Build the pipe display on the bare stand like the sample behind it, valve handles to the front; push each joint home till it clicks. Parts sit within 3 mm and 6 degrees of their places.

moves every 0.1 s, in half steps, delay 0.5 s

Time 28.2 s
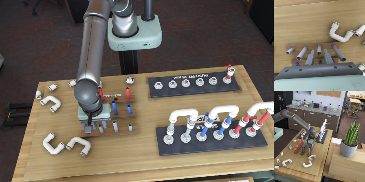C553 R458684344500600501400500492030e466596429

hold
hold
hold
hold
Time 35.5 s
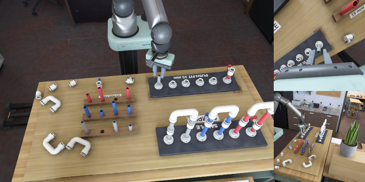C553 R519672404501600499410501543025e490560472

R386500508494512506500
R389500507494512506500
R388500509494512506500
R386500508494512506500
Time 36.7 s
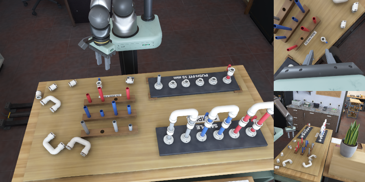C553 R452663410489599490424498565040e475554489

R429570505494512503500
R442580502495510504500
R456576501495508504500
R472558501496506503500
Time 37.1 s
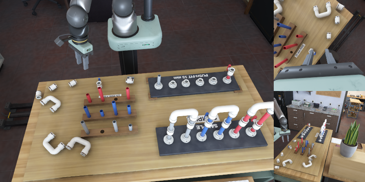C553 R428666412485598487430499572040e471555485

R486536501
R496518500
hold
hold
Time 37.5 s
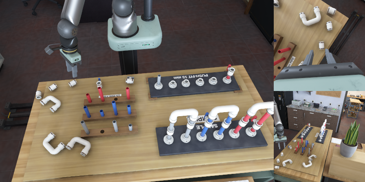C553 R415682413481597484436500577040e464560472

hold
hold
hold
R500510500499500502500
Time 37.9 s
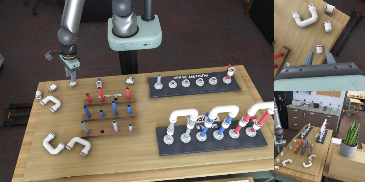C553 R413687413481597484437500578040e462562468

R498522499499502502500
R497536496
R497542496
R499536497
R499524497
R498512499
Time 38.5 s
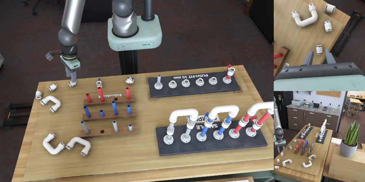C553 R413689413480597484437500578040e462563467

hold
hold
R502498501500500500460
hold
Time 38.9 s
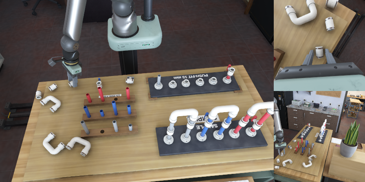C553 R413697412480597484438500578040e459566461

R500500500
hold
hold
hold
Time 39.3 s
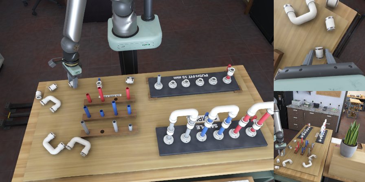C553 R413697412480597484438500578023e459566461

R500488500
R503474499
R512456500499504493500
R522442498499506486500
R530432498496510477500
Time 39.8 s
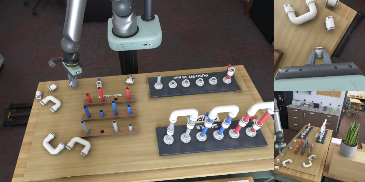C553 R413697412480597484438500578023e459566461

R542430498495512472500
R550430496495514468500
R556436494497514464500
R565452494500514463500
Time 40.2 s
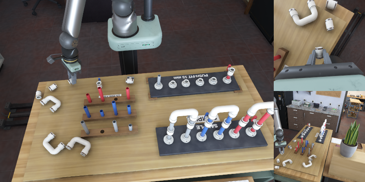C553 R415688412484597483440504580023e461562468

R572468494499516465500
R581482494500516466500
R587492495501514464500
R591496493502512462500
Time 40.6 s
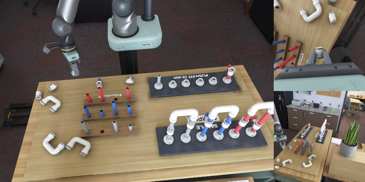C553 R425673411505598480451520585023e462557480

R590498494504514463500
R590498494506514464500
R590496494506512464500
R590496494509510464500
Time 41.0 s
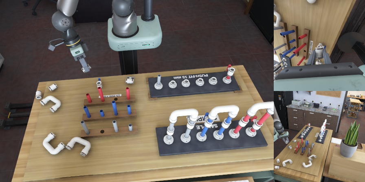C553 R443668410528593478468531590023e464556482

R590496494509510464500
R588496493509510464500
R587494495510510465500e488508480
R587494495512508466500
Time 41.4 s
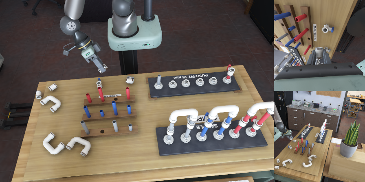C553 R463667408550584477486534593023e464557481

R587494495512508466500
R589494496512506466500
R587492495513506464500
R585492494515506465500
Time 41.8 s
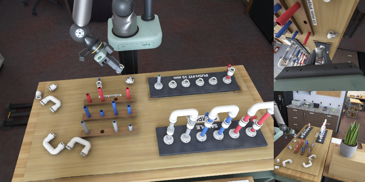C553 R482667407569569478502529596023e462559476

R585494494515504465500
R577498497513502468500
R565506497513502473500
R547514498509502480500
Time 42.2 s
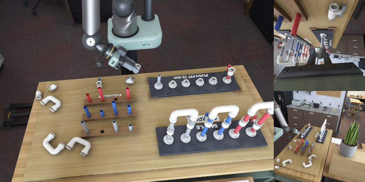C553 R499665405582553480512519597023e461561471

R530518498505500487500
R514518499503500495500
R504514500
hold
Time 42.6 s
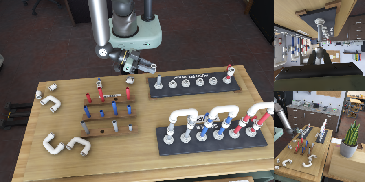C553 R519665404593531482518503598023e460568459

R500502500
R500502500
hold
hold
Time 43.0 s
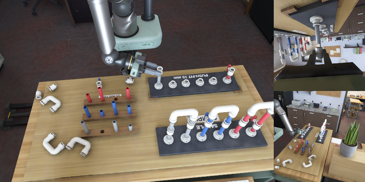C553 R523668404595526482518500598023e459572453

hold
R500504500
R498510499498500499500
R498516499
R500520500
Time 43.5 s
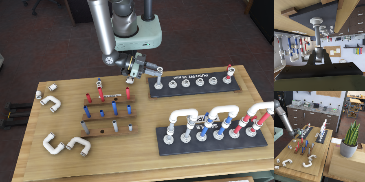C553 R523669404595526482518500598023e459572453

R500528500
R500534500501500503500
R498534499503500504500
R498540499502500508500
R497540501
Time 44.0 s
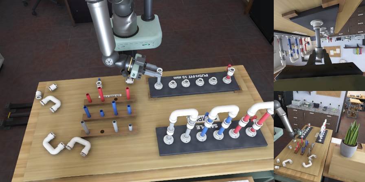C553 R522671404595525482518500598023e458575450

hold
R500528500
hold
R500526500
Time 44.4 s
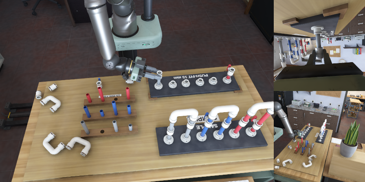C553 R523675404596523482518501598023e456578446

R500512500503502506500
R500500500503502504500
R500496500502500501500
hold
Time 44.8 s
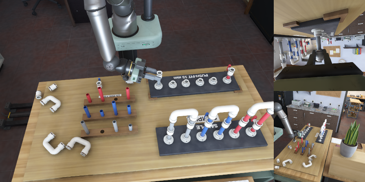C553 R523676404595524482518501598023e456579446

hold
R500496500502500501512
hold
hold
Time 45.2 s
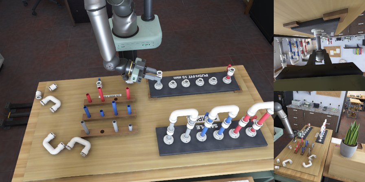C553 R523676404595524482518501598023e456578447

hold
R498500499
R495490502
R487478502
R478460502500500504500
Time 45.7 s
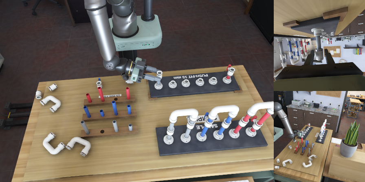C553 R523676404595525482518500598035e457577447

R470444497500500509495
R462432491499498518500
R455430482500498525500
R450440475499498531500
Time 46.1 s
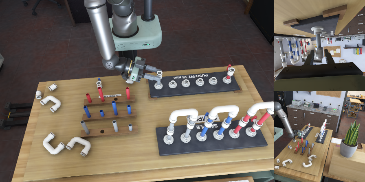C553 R521673404595525482519500598035e457575449

R442458468500496534500
R433478461500496537500
R425494454500496537500
R421504452500496537500
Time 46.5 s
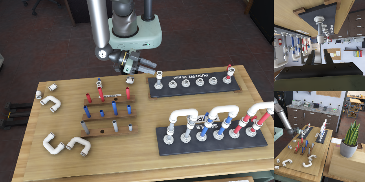C553 R513659402591537483517502598030e461564465

R418508450502496538500
R415506451502494538500
R415506451500494537500
R415508451500494537500
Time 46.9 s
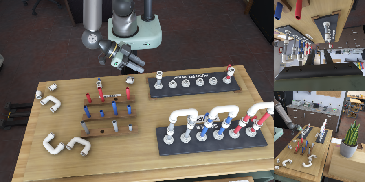C553 R498653394578560485513506599030e465560471

R417506452502494538500
R417506452503494536500
R417506452503494536500
R417510452502494538500
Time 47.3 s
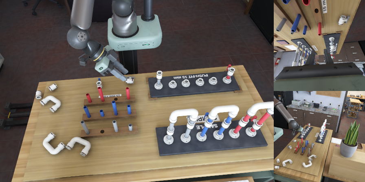C553 R480655383559580489507508599030e464563466

R422516455503494536500
R430532462504494534500
R439546469504494534500
R457554479503494529500
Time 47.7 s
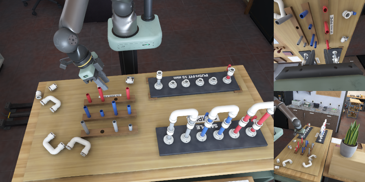C553 R461656373535593494501506600030e464568457

R474552486503496520500
R486538492501498510500
R495522497500498504500
hold
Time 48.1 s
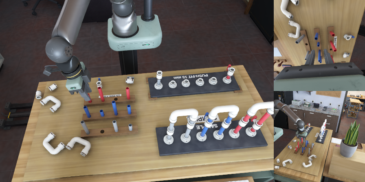C553 R445662365510600498495502600030e465575447

hold
hold
hold
hold
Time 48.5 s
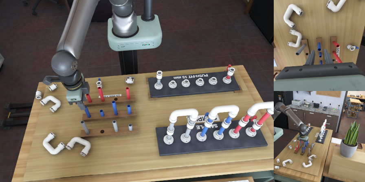C553 R441670363500600500492500600030e466579443

R502510501
R502522501
R503536499
R503540499
R501534498
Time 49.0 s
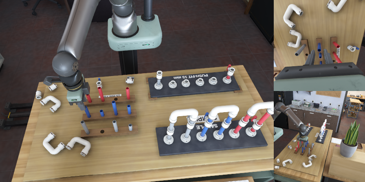C553 R441671363500600500492500600030e467579443

R500522500
R500510500
R500502500
hold
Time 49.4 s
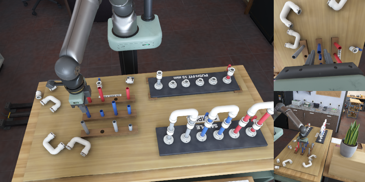C553 R441677363500600500492500600030e466581441

R500500500500500500470
hold
hold
hold
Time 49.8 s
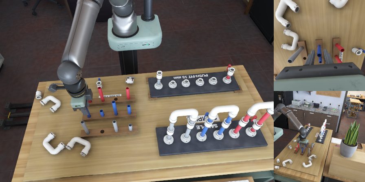C553 R441680363500600500492500600030e466582440

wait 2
R500488500
R500474500
R504452502
R509438505
R526438510
